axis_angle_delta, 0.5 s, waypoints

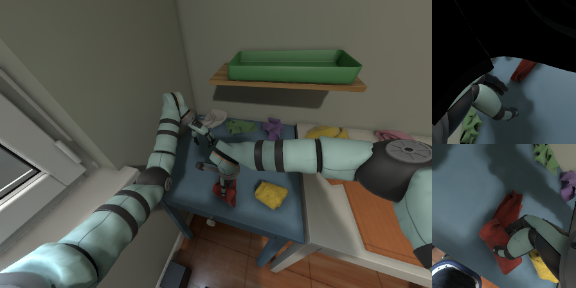R 467 105 778, -46 5 -88, 88 -10 -47, 12, tips 13 25 105, 17 50 105, 3 48 105. L 625 238 842, 0 0 -100, 0 100 0, 40, tips 13 -13 104, 18 -65 105, 4 -66 105. Base. Head 17 29. Camera 218 28 1259, 68 26 -68, 29 -96 -8

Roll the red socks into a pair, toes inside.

right position: 0.8 0.2 0.4; rotation: 0.09 0.93 0.36 12.7; gripper: 1.0; thumb: 0.0 0.1 0.0; index: 0.0 -0.1 0.0; middle: 0.0 0.0 0.0
left gripper: 4.0; thumb: 0.0 0.0 0.0; index: 0.0 0.1 0.0; middle: 0.0 0.0 0.0
base: 0.0 0.0 0.0
